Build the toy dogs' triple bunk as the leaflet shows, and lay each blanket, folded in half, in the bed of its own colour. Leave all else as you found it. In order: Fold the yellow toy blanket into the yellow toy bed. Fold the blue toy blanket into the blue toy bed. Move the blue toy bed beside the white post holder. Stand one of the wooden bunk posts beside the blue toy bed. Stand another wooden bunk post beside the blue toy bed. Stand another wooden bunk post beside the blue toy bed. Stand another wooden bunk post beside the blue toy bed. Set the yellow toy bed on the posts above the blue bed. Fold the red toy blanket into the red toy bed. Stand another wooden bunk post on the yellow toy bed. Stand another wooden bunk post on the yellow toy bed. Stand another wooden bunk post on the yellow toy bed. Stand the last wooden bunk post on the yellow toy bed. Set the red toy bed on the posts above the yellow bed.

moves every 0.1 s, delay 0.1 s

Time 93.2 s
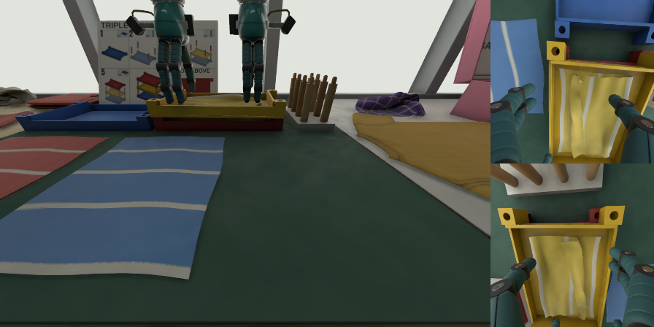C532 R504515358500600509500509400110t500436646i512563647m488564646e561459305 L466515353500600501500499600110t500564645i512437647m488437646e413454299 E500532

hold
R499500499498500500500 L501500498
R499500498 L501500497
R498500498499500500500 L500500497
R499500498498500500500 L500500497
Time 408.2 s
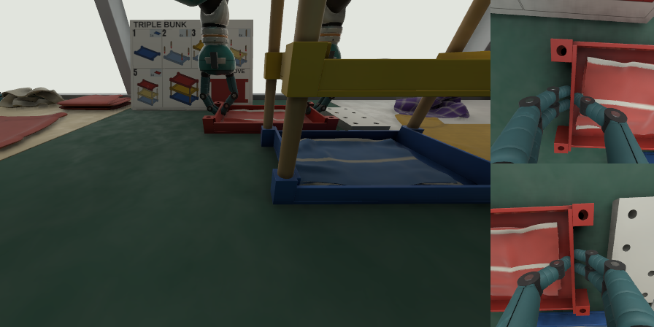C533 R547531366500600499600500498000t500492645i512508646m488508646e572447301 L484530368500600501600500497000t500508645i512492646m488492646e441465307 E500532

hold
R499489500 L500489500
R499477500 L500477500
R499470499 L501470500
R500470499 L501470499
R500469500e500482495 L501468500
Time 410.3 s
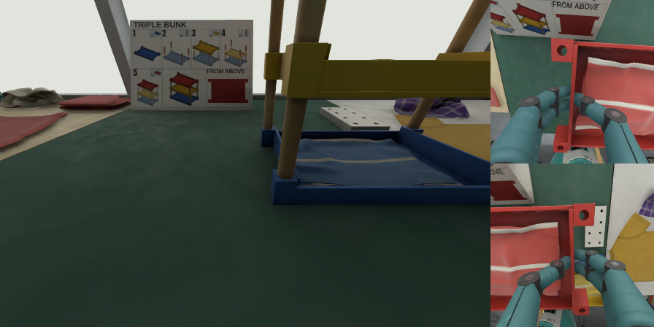C533 R548464359500600500600500498000t500492645i512509646m488508646e570417289 L485463361500600501600500497000t500508645i512492646m488492646e452431299 E500532

R516495469e539488478 L517495468
R519497467e540491477 L520497465499500499500e479489496
R519499468e538498479 L520499467e487489495
R518499471e534502481 L519500470499499499500e492493497
R517500474499499500500e530504484 L518501473e496497498
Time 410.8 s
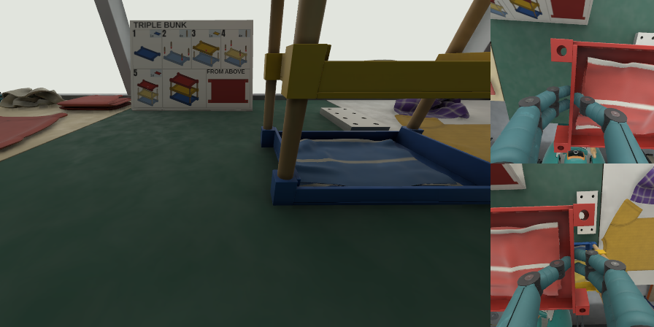C533 R557460343500600500600500498000t500492645i512509646m488508646e590411276 L494459345500600501600500497000t500508645i512492646m488492646e441425298 E500532

R516500476e528507485 L517500475e499496498
R515501477 L516501476
R514501479499500501500 L515501479499500500500
R508499488 L509500488
R502501496499500500500
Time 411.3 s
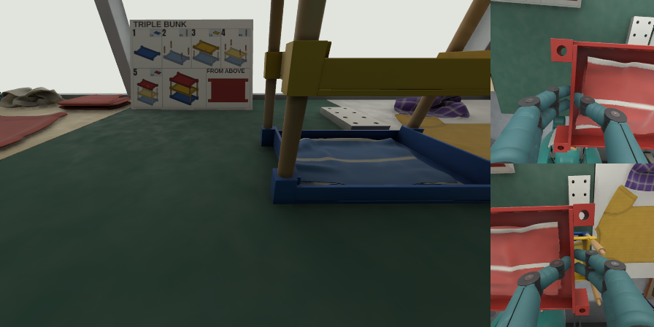C532 R565456330500600499600500500000t500492645i512509646m488508646e605410269 L502455331500600500600500499000t500508645i512492646m488492646e440420296 E500532

R499501500
L500500501
hold
R501500499 L502500499
R504500494 L505500494
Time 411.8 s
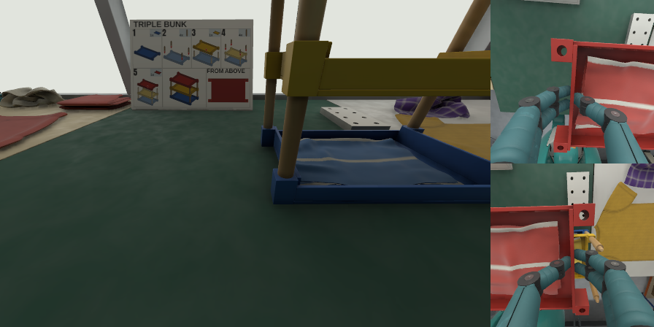C532 R566456329500600499600500500000t500492645i512509646m488508646e606410268 L503455330500600500600500499000t500508645i512492646m488492646e440420296 E500532

R508501488 L509500488
R511501484e517509491 L512500483499500500500
R512501482e518511490 L513501481
R512501482 L514502482
R512502482499500500500 L513502482
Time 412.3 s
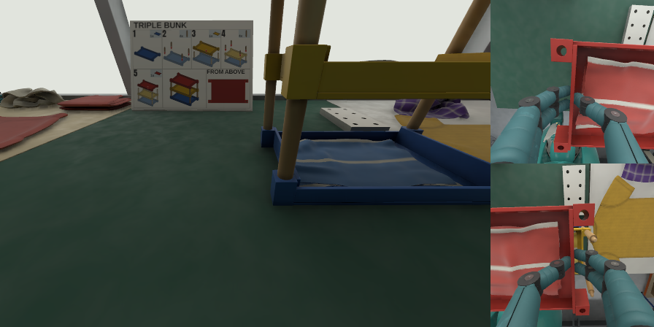C533 R570461322500600499600500499000t500492645i512509646m488508646e611417262 L507459323500600499600500498000t500508645i512492646m488492646e441422296 E500532

R512503482e516512489 L513502481
R512504482 L513504482499500499500
R511506484 L512506484
R508507487 L510507486
R504505492 L506504492
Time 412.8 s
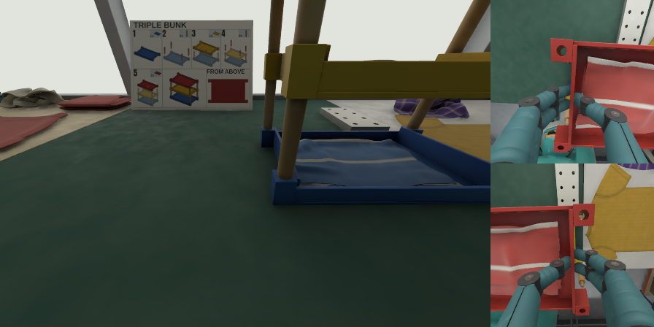C533 R577462312500600498600500499000t500492645i512509646m488508646e619422255 L514461313500600499600500498000t500508645i512492646m488492646e443422296 E500532

hold
hold
hold
R499503501 L500502500500499500500
R499505501 L500505500
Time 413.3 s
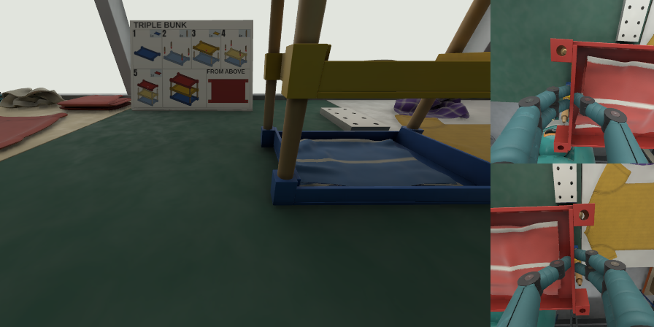C533 R578464310500600498600500499000t500492645i512509646m488508646e621424253 L515463311500600498600500498000t500508645i512492646m488492646e444422296 E500532

R499505501 L500506500501500500500
R499505501501499500500 L500505501
R499506501 L500505501501499499500
R499506501 L500505500
R499503501501500501500
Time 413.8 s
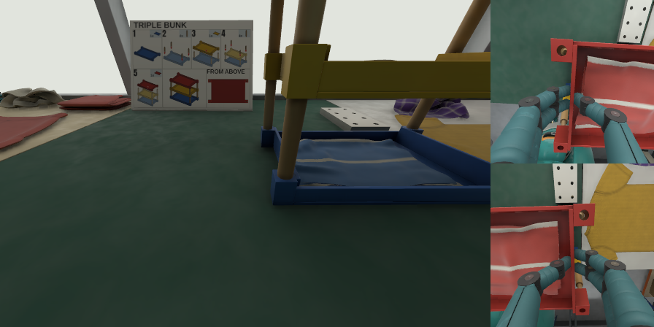C533 R578467310500600499600500500000t500492645i512509646m488508646e622425253 L515466311500600500600500499000t500508645i512492646m488492646e443423296 E500532

L500501501
hold
hold
R499502500 L500501501t500481490i500515493m500517492
R500503500 L501503501500501500500
R500504501 L501504501
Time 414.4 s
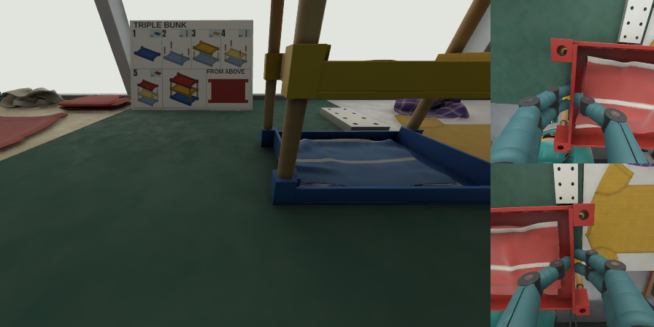C533 R578467310500600500600500500000t500492645i512509646m488508646e622425252 L515466311500600500600500499000t500508645i512492646m488492646e443423297 E500532

R499504501 L501504501
R499505500 L500504501
R499505500 L500504501
R499504500 L500504501
R499504500 L500504501
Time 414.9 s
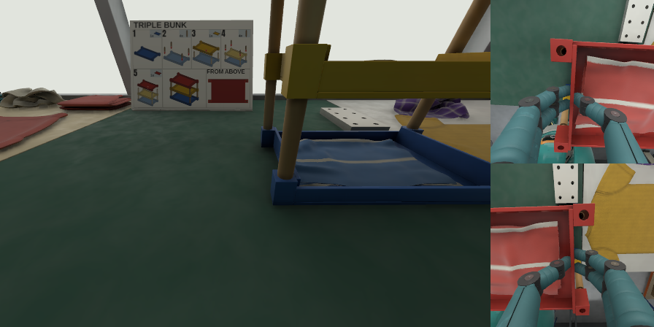C533 R578469310500600500600500500000t500492645i512509646m488508646e622426252 L515468311500600500600500498000t500508645i512491646m488492646e443424297 E500532

R499505501 L500504501
R500505501 L500504501
R500504500 L501503501
R499503500 L500503501
L500502500
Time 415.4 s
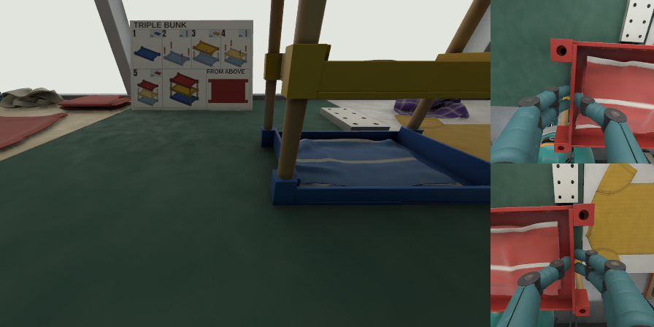C533 R578472310500600500600500500000t500492645i512509646m488508646e623427252 L515470311500600500600500498000t500508645i512491646m488492646e442425298 E500532

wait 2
R500503500t500522487i500481491m500481491
Rt500527483i500477488m500477488
R499505501t500528482i500476487m500476487
R499506501
R500507500
R500508500
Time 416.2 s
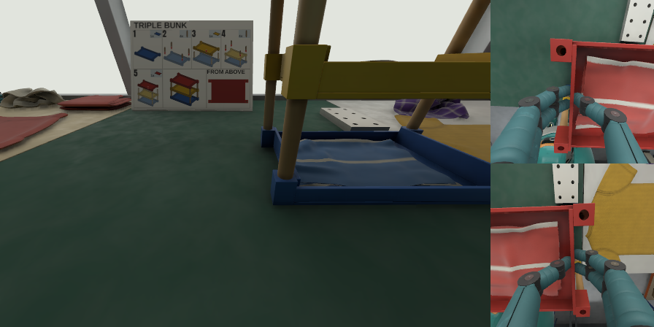C533 R578472310500600500600500500000t500493644i512509646m488508646e623427252 L515471311500600500600500498000t500508645i512491646m488492646e442425298 E500532

R500510501
R500511501
R500512500
R500513500
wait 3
R501510501 L501502502t500474483i500522489m500523487
R501508501 Lt500473482i500523488m500525486
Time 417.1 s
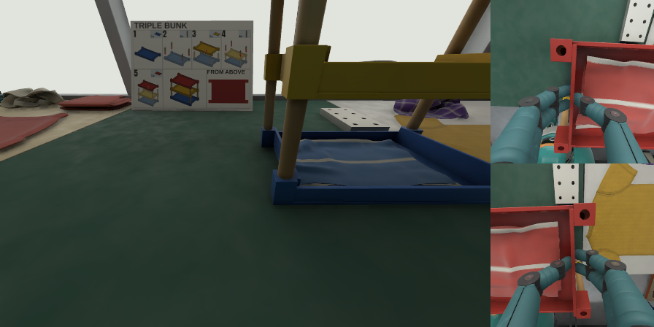C533 R578472310500600501600500500000t500494644i512509646m488509646e623427252 L515471311500600500600500498000t500508645i512491646m488492646e442425298 E500532

R501506500 L501504501t500472482
R500503500 L500505501
R500502501 L500506501
R500501501 L500507501
L500509501
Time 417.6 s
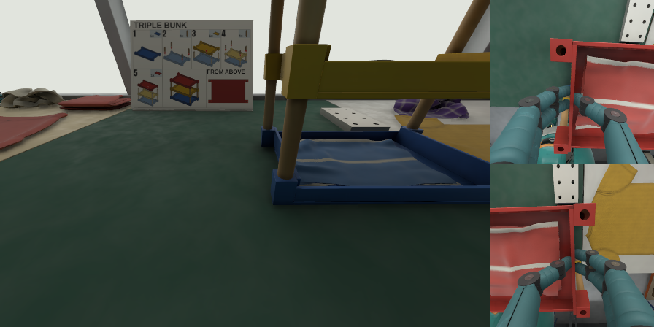C533 R578472310500600500600500500000t500493644i512509646m488509646e623427252 L515471311500600501600500498000t500507644i512492646m488492646e442425298 E500532

L500510501
L500511501
L500513501t500472482i500524488m500524488
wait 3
L500510501
L500507501
R500500501 L500504501
L500501501
R500499500 L500499501
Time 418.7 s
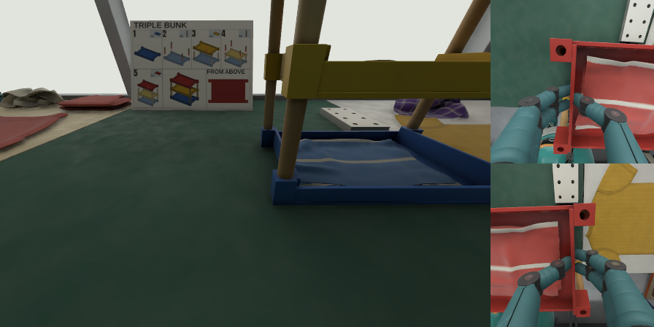C533 R578472310500600500600500500000t500493644i512509646m488509646e623427253 L515471311500600500600500498000t500507644i512492646m488492646e442425298 E500532

R500498500 L500498501
R500497500 L500497501
R500496500 L500496500
hold
hold
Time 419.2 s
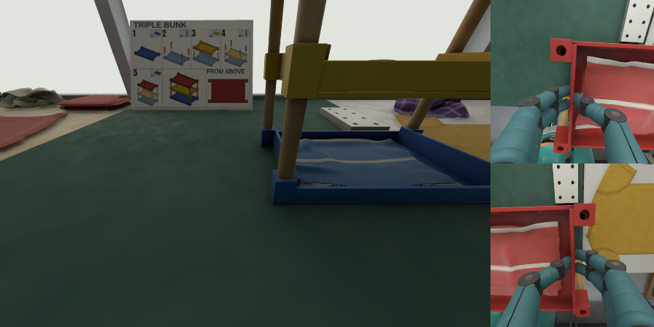C533 R578471310500600500600500500000t500493644i512509646m488509646e623427252 L515470311500600500600500498000t500507644i512491646m488492646e442425298 E500532

R500500500
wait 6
R500502500 L500502500
R500503500 L500504500
R500504500 L500504500
R500503500 L499503500
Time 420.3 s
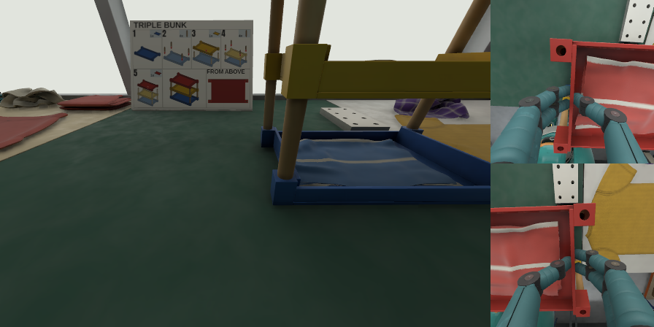C533 R578471310500600500600500500000t500493644i512509646m488509646e623427252 L515470311500600500600500498000t500507644i512492646m488492646e442425298 E500532

R500502500 L499502500
R500502500
L500502501
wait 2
R500501500t500521488i500482492m500481491 Lt500478487i500518491m500519491
Rt500508497i500493498m500493498 L500501500t500492496i500507497m500507497
R500500500t500499500i500501500m500501500 Lt500501500i500499500m500499500
Rt500498500i500502500m500502500 L500500500t500502500i500498500m500498500
Rt500497499i500503499m500503499 Lt500503500i500497500m500497500
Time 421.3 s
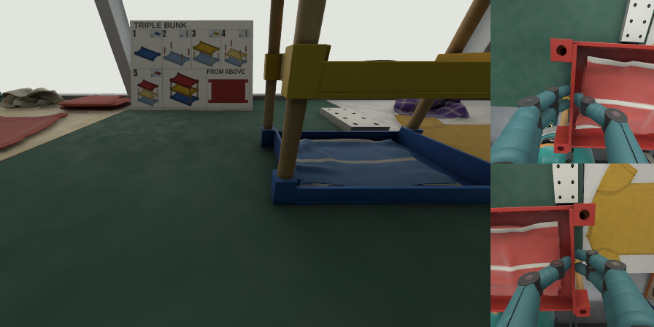C533 R578472310500600500600500500001t500492645i512510647m488510647e623427252 L515471311500600500600500498001t500509645i512491646m488491647e442425298 E500532

R500500500t500496499i500504499m500504499 Lt500503500i500496500m500496500
Rt500491500i500507500m500507500 Lt500508500i500493500m500493500
Rt500492501i500505500
hold
Rt500498501i500501500 Lt500503501
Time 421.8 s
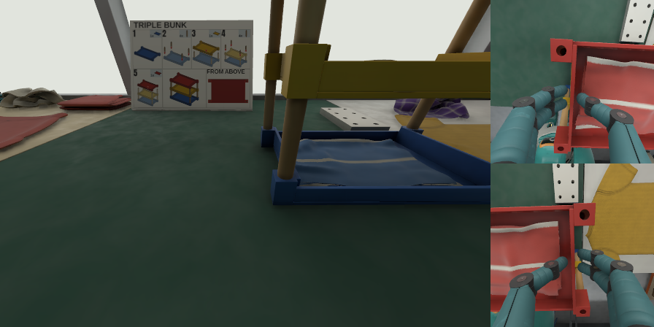C533 R578472310500600500600500500016t500483644i512517646m488516646e623427252 L515471311500600500600500498015t500516645i512484646m488484647e442425298 E500532

hold
hold
R500490500 L500490500
R500480500e495491500 L500480500
R500477500 L500476500
R500479500 L500478500
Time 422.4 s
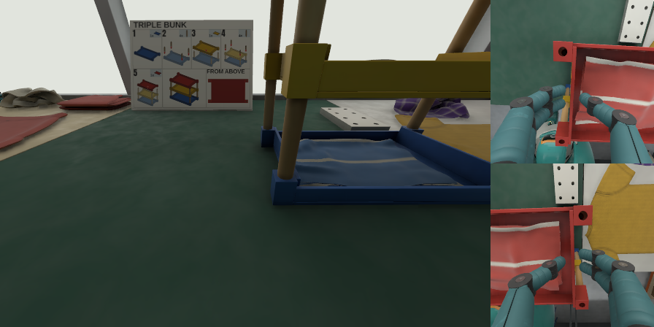C533 R578467310499600500600501500019t500481645i512517646m488518647e622425252 L515466311500600500600500498020t500519646i512482646m488482647e443424297 E500532

R502482500 L498483501
R506486501500501500500 L494487502
R512490504 L487491503501501500500e490493496
R517494505500501500500 L483494504
R512497503 L488498502
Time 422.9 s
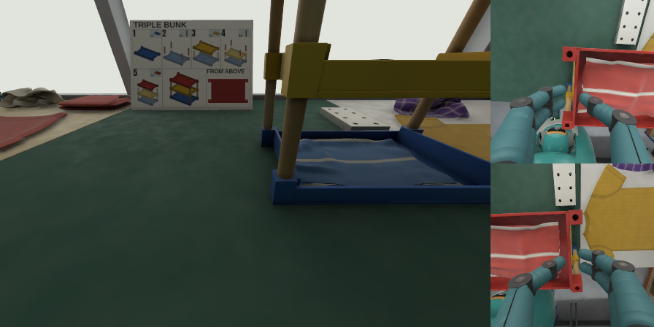C533 R581458311499600500600501499019t500481645i512517646m488518647e621423253 L512457312500600501600500498020t500519646i512482646m488482647e441419295 E500532

L496499501
hold
hold
R507499500500506499500t500495500i500505501m500504500 L493499499500495500500t500504500i500496500m500496500
R515498500500511499500t500487500i500513501m500513500 L485499499500489500500t500512500i500487500m500487500
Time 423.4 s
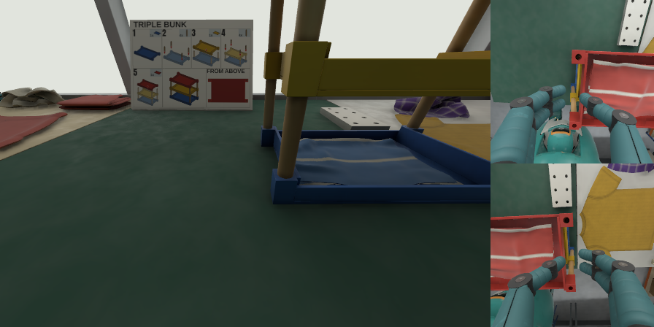C533 R584457312499600500600501498019t500481645i512517646m488518647e621424252 L509456313500600501600500497020t500519646i512482646m488482647e439419294 E500532

R518498500500513500500t500479500i500521500m500520500 L481498499500487500500t500520500i500480500m500480500
R519498500500514500500t500475500i500526500m500525500 L481498499499486500500t500525500i500475500m500475500
R520499500500515500500t500473500i500527500m500527500 L481499499499485500500t500527500i500473500m500473500
R520499499500516500500t500474500i500528500m500528500 L480500499500484501500t500526500i500472500m500472500
R520499499500517500500t500472499i500527499m500527499 L480500499500484501500t500528499i500473500m500477500
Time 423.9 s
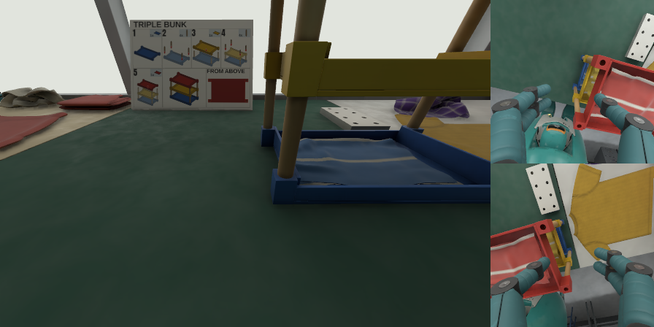C533 R593456312500600500596500474074t500453646i512545647m488545647e624426249 L499456312500600500598499522074t500546646i512456647m488456647e430418293 E500532

R520500500500517500500t500483501i500516500m500516500 L480499498500483500500t500521499i500479499m500481499
R520501500500517500500i500511499m500512499 L480500498500483500500t500511499m500487499
R520501499500517500500t500495499 L480501498500482500500t500504499
R519502499500518500500t500497499 L480502498500482500500
R518503499500518500500i500501500 L480503499499482500500t500501500
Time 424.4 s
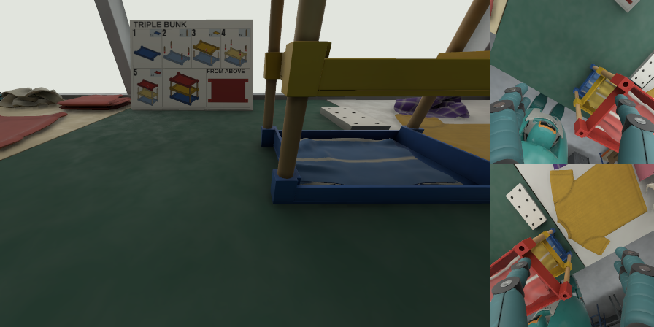C533 R605456311499600500583501444126t500427647i512573647m488574647e626428246 L488456312500600501585500553126t500574646i512426646m488426646e419417290 E500532

R519504499500518500500 L480504499499482500500e483497491
R519504500499519499500 L480505498500482500500
R517505499499518499500 L481505497500482501500
R516506498500518500500 L482506498500482501500
R516507498501518500500 L483507499500482500500
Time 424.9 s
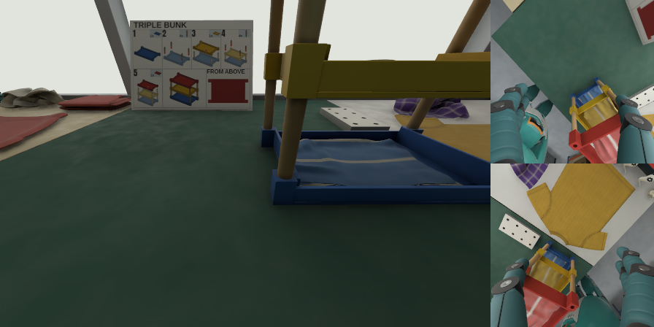C533 R615459311500600500558500419126t500425645i512574647m488575646e628431244 L477458311500600501562500579126t500576645i512426646m488426646e409417285 E500532

R516507498500517500500 L484507498500483500500
R514507498500516500500 L484508498499484500500
R513508498500516500500 L485508498500484500500
R512508498500515500500 L486508498500485500500
R511508498500514500500 L488508498500486500500
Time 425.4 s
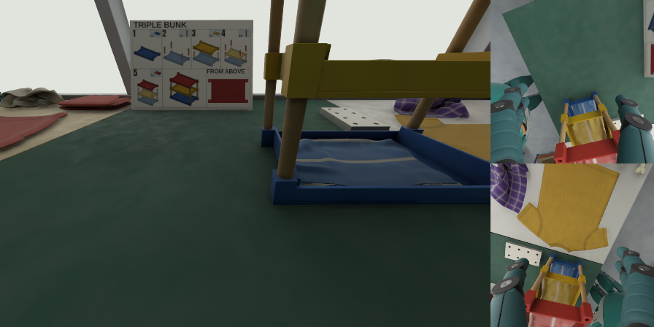C533 R623463309499600500529500404126t500425645i512574647m488575646e630434241 L468463310500600501533500594126t500576646i512426646m488426646e400418281 E500532

R509507499500513499500 L489508499500487500500
R508507499500512499500 L490507499500488500500
R505504499500507500500 L494504499499493500500
hold
hold
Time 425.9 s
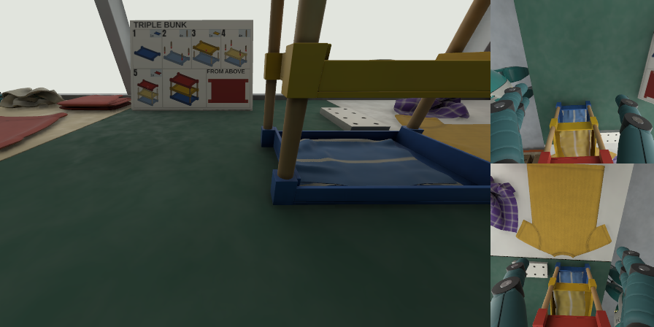C533 R627466308500600500507500400126t500425645i512574647m488574646e631436239 L463466309500600500511500599126t500576646i512426646m488426646e395420279 E500532

hold
hold
hold
hold
hold
